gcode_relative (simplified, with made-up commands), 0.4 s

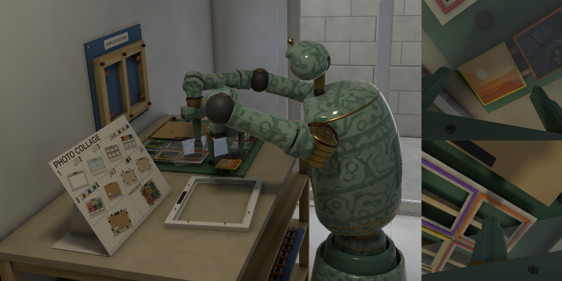R 640 -110 72, -2 2 -100, -70 -71 0, 0. L 474 49 66, 2 -1 -100, -69 -73 -1, 110. Base. Camera -76 1790 791, 31 -89 -35, -95 -31 -6

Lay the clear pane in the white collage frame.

T1 G91 G1 X-14.9 Y25.6 Z-2.5 A0.1 B-0.3 C14.7 S0.3
T2 G91 G1 X-46.3 Y-19.0 Z-3.0 A0.0 B-0.1 C14.6 S110.0
